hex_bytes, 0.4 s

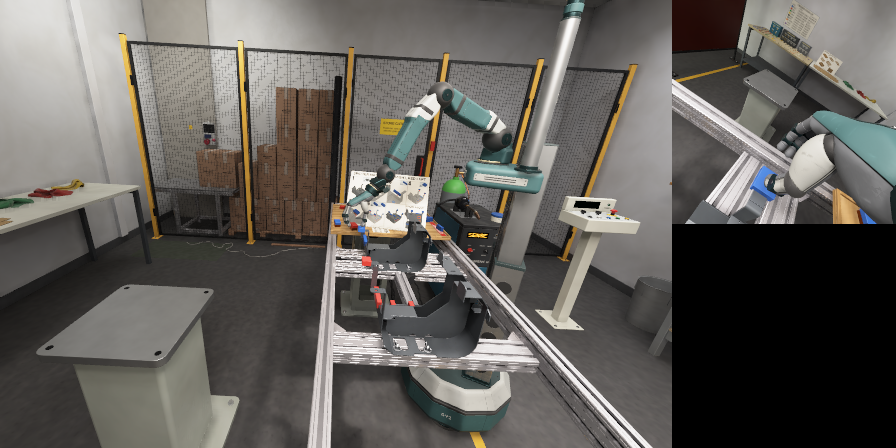R 102 381 1083, 1 98 -20, -100 2 1, 39, tips 14 20 124, 21 74 126, 4 74 125. Base. Camera 517, 2 34 94, 100 -5 0

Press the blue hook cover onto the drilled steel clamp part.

8217FC758800800800986800800800800800800800800800800800800
